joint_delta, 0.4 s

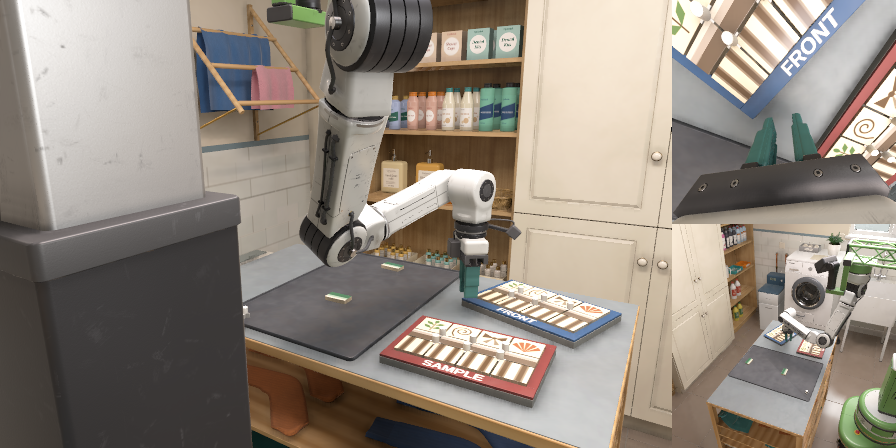R joints 114 -28 -102 100 -29 -103 -144, 737 1 63, 1 0 -100, -82 -58 -1, 25. Torso joints 602. Base. Camera -271 -338 472, 80 55 -24, 56 -83 -2

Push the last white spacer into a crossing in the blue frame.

R193494652588488491553500 B500500500
